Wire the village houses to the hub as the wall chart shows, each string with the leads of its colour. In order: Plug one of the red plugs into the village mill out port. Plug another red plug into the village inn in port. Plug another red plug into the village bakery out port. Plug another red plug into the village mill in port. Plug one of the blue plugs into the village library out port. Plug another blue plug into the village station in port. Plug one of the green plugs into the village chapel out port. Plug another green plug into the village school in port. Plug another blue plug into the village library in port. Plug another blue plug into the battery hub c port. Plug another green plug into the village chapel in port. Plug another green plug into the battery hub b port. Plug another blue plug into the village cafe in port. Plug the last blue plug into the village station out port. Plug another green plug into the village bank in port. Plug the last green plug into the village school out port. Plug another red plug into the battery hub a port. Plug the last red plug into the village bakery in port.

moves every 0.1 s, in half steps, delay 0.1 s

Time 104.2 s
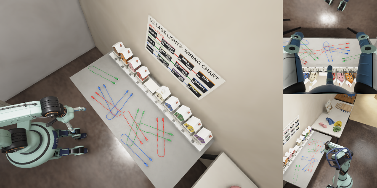C570 R405723291500600499480501598142t500418647i571541647m429541647e326642260

hold
B503500504
B509499515
B518498530
B527498544
B534498555
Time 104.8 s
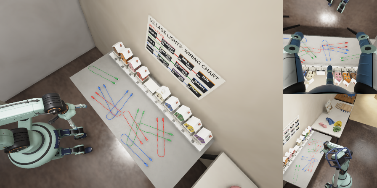C570 R408723297500600499474501596142t500418647i571541647m429541647e329642260

B540498564
B543498570
B544498572
B544498573
B542498568
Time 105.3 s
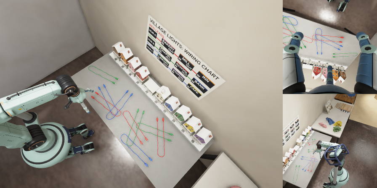C570 R419723322500600499450501587142t500418647i571541647m429541647e350642266

B537498560
B531498551
B523498539
B514499524
B505500510
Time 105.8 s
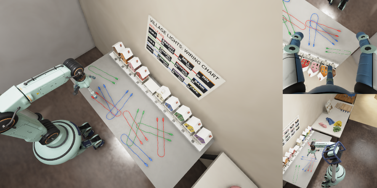C570 R422723342500600499434501575142t500418647i571541647m429541647e367642275

hold
hold
hold
hold
hold
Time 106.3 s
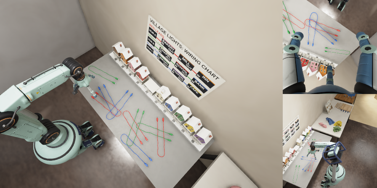C570 R421723343500600499434501575142t500418647i571541647m429541647e368642276

hold
hold
R502514502500504504500t500512500i490494500m510494500
R501530506499510510500
R503548510498516518500t500511500i491495500m509495500
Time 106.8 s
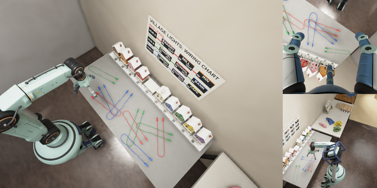C570 R422725343498600499435499576136t500424647i566538647m434538647e368642277

R502564512497522524500t500507499i491495499m509495499
R502572512499524526500t500506500i491495500m509495500
R502574514501526526500t500505500i491495500m509495500
R504576513501526526500t500506500i490494500m510494500
R504576513503526527500t500507500i490494500m510494500
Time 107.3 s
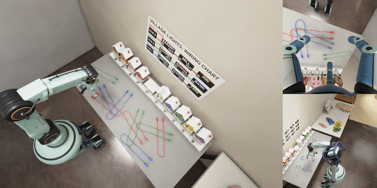C570 R421743347475597500455488588107t500436647i552530647m448530647e379645289

R504576513505526527500t500508500i490494500m510494500
R502576512505526527500t500508500i490494500m510494500
R502576512507524525500t500508500i490494500m510494500
R502576512509524525500t500508500i490494500m510494500
R502578512509526525500t500508500i489494500m511494500
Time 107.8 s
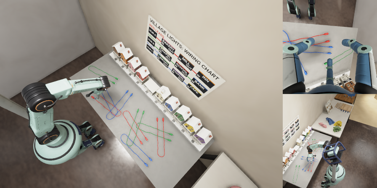C570 R421764350453587513481476595076t500448647i537521647m463521647e395652300

R503576510511526524500t500511500i489494500m511494500
R503576510511526524500t500512500i489494500m511494500
R503576510513526524500t500512500i495497500m505497500
R501578512513526522500t500512500i495497500m505497500
R501576512514526520500t500513500
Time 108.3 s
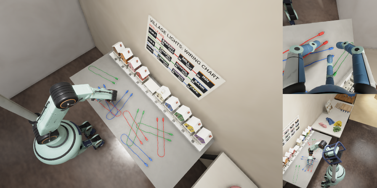C570 R421785354439572534512466593045t500464647i524514647m476514647e414666307

R497572512514522518500t500507498i488493496m512493496
R490566513510516513500t500504500i499499500m501499500
R488548513505510507500t500502500
R491526509
R493514505
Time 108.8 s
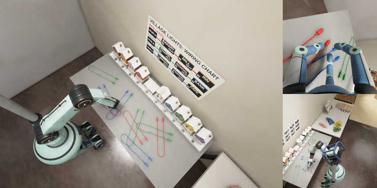C570 R419801358437560549530461587032t500474647i520511647m480511647e428681312

R496510503502500500500i501501500m499501500
R498506502
hold
R498500500
hold
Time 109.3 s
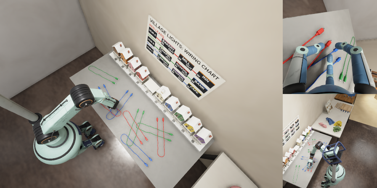C570 R419803359437560550530460587034t500475647i522512647m478512647e429683313

hold
hold
R488514515
R476528529
R474532529
R479526520t500501500i499499500m501499500
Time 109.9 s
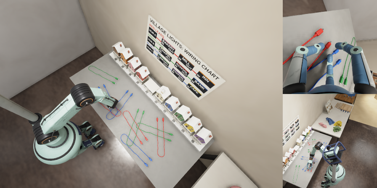C570 R416806362437560550530460587034t500475647i522512647m478512647e429686316

R484520512t500504499i494497498m506497498
R491516507t500504500i496498500m504498500
R496512503t500501500i496498499m503498499
R498512502t500502499i494496497m506495497
R500512502t500505498i490494495m509493495
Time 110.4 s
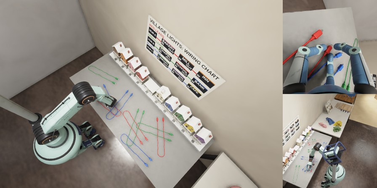C570 R412810365437560550530460587023t500482645i518510646m483512646e429689319

Rt500504499
R500508502
hold
R500500502
R500494502t500501501
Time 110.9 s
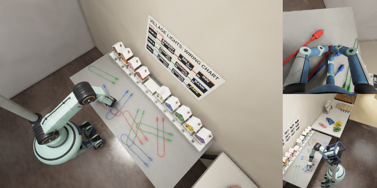C570 R412811365437560550530460587009t500487642i508505641m490510643e429690319

R498482502i499499500m503494498
R500472500t500500501i502501502m501497501
R500468500t500499501i504503503m498498502
R500468500500498500500i504502503m499498501
R500474500t500501500i502501502m500498500
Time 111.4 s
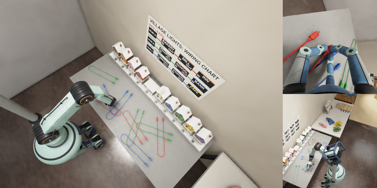C570 R412806365437560550530460587011t500484645i509505643m489508644e427685318

R500484500
R500492500i499500500
Rt500502499m502498499
hold
hold
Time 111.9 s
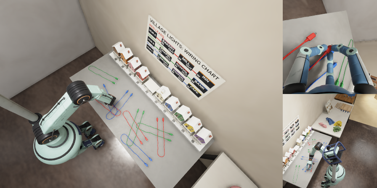C570 R412802365437560549529460587013t500484645i511506645m488508645e425682317

R510490501500504502500t500505499i496497498m505496498
R522480503501510504500t500508497i492495495m509494495
R535466506503516504500m509494495
R547454510505520507500t500508497i494497497m509492495
R561442512505524509500t500509496i496498498m509491494
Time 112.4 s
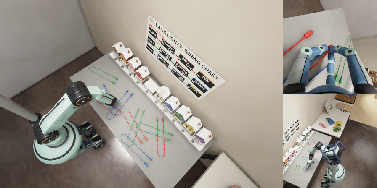C570 R417797366439558554536460584006t500486645i505503641m490509644e425680314

R569434515507526509500t500511495i494497497m512489492
R573428515509526509500t500513493i491495495m515487489
R575428515511524509500t500515492i489494493m517485487
R575428515511522509500t500517490i488493491m519484485
R575428515511522509500t500519488i486492489m521483482
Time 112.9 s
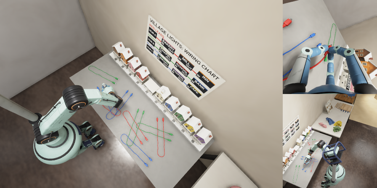C570 R435779370449549570558459571004t500487645i504502641m491508645e424674306

R575426515511520507500t500519489i487493490
R575426515511518505500m521482482
R575428515510516503500
R574428517510514503500
R572426517510514501500t500516491i490495493m518483485
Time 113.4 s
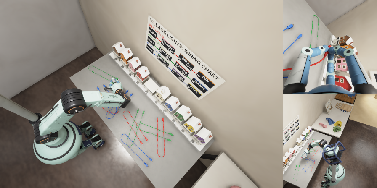C570 R456759375460540582571457556003t500487645i503502641m491508644e424671301

R571426513508514501500t500517490i488494492m520482483
R562420508508514501500t500516491i490495493m518483485
R548416502506514501500t500518490i488494492m520482483
R537408493504516502500t500516491i490495493m518482485
R526404485503518504500t500512494i495498497m514485489
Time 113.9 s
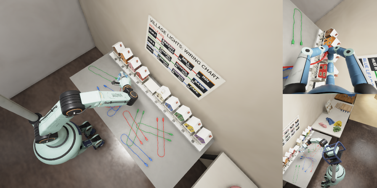C570 R474738378470534589578455544003t500487645i503502641m491508645e423669298

R516400482503518506500t500513493
R513398477503520508500m514484488
R509398477503520510500
R509396477503518510500
R509396477503518510500
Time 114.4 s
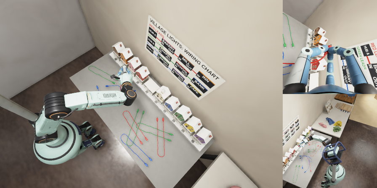C570 R480710373484531594587460528004t500487645i503502641m490507645e411658292

R509396477505520511500
R509396477507520509500
R509396477507518507500
R511398477507516507500t499513493i495499498m514483488
R511398477507516507500t499516491i493498496m517482485
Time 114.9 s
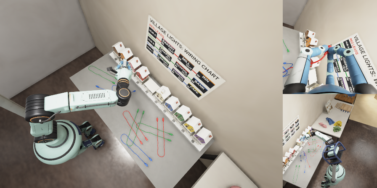C570 R483681367498526597594467510004t500487645i503502641m490507645e400651286

R509398477507516505500t499518490i491497494m519481483
R509396477510516503500t499520488i489495492m521480480
R511398477510514499500t499520488
R511398477510512497500t499520488i489496493
R511396477511512493500t499520488m521479480
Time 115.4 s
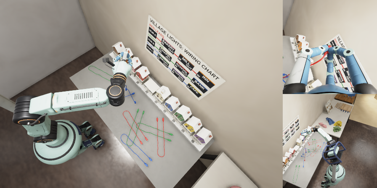C570 R486653360512519597595470495003t500487645i503502641m490507645e393648284

R509396477509512489500
R509398477508510487500
R509402479508508485500t499520488i490496494
R506420487506506483500
R501438490506504485500
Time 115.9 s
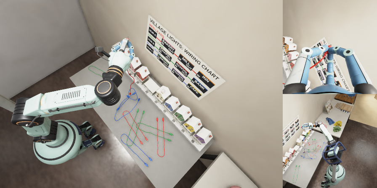C570 R489625354522510597591462483003t500487645i502502641m490507645e394648282

R499466496
R500488500502500496500t499515492i498501499m516482486
Rt499514492i499502500m515482487
Rt499514492m515482486
Rt499514492
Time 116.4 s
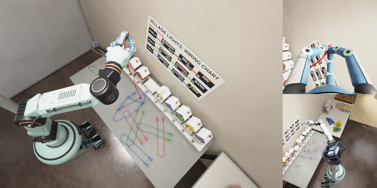C570 R490616353524506597588456481004t500487645i503502641m490507645e396648282

R498500500
Rt499515492i499500500
hold
Rt499515492
Rt499515492m515481486
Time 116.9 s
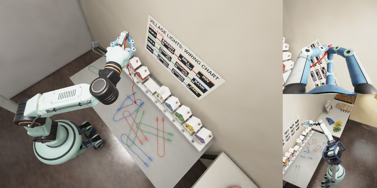C570 R490616353524506597588456481004t500487645i503503642m490507645e395648282

Rt499515492
Rt499515492
Rt499515492
Rt499515492
Rt499515491i500499500
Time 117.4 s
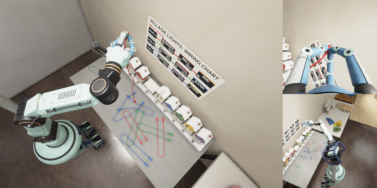C570 R490616353524506597588456481004t500487645i503503642m490507645e395648282

Rt499515491
Rt499515491
Rt499515492
Rt499515492
Rt498515492
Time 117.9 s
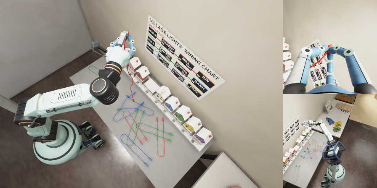C570 R490616353524506597588456481004t500487645i503503642m490507645e395648282

Rt498515491
Rt498516491
Rt498516491
Rt498515491
Rt498515491
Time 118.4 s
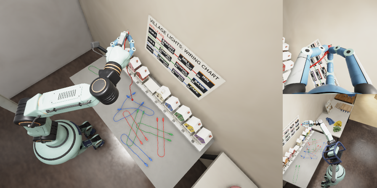C570 R490616353524506597588456481004t500487645i503503642m490507645e395648282

Rt498515491
Rt498515492
Rt498515492
Rt498515492
Rt498515492
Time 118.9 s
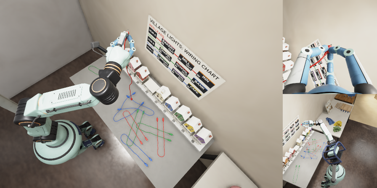C570 R490616353524506597588456481004t500486645i503503642m490507645e395648282

Rt498516492
Rt498516492
Rt498516491
Rt498516491
Rt498516491
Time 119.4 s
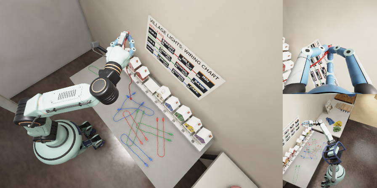C570 R490616353524506597588456481004t500486645i503503642m490507645e395648282

Rt498516491
Rt498516491
Rt498516491
Rt498516491i500499500
Rt498516491
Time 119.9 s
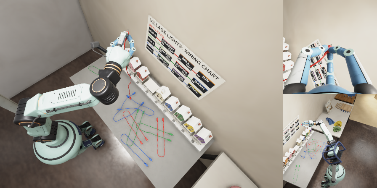C570 R490616353524506597588456481004t500486645i503503642m490507645e395648282

Rt498516491
Rt498516491
Rt498516491
Rt498516491
Rt498516491
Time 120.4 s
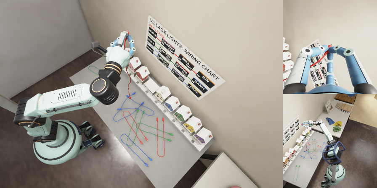C570 R490616353524506597588456481004t500486645i504502642m490507645e395648282

Rt498516491
Rt498516491
Rt498516491
Rt498516491
Rt498516491
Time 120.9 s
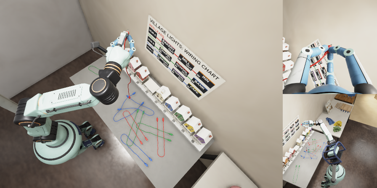C570 R490616353524506597588456481004t500486645i504502642m490507645e395648282

Rt498516491
Rt498516491
Rt498516491
Rt498516491
Rt498516491
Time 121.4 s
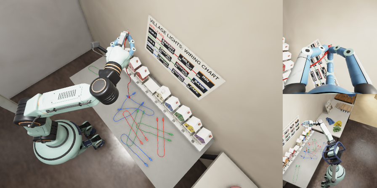C570 R490616353524506597588456481004t500486645i504502642m490507645e395648282

Rt498516491
Rt498516491
Rt498516491
Rt498516491
Rt498516491
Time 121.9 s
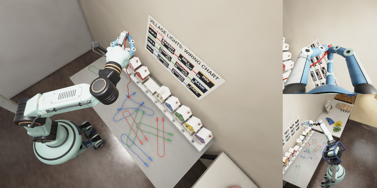C570 R490616353524506597588456481004t500486645i504502642m490507645e395648282

Rt498516491
Rt498516491
Rt498516491
Rt498516491
Rt498516491
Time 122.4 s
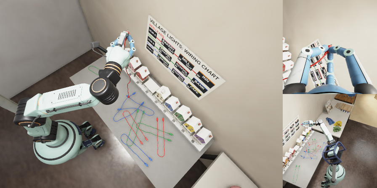C570 R490616353524506597588456481004t500486645i504502642m490507645e395648282

R498502502498500500500t498516491
R493504505496498500500t498516491
R485508510494496501500t498516491
R476512515494496501500t498516491
R470516518492496501500t498516491
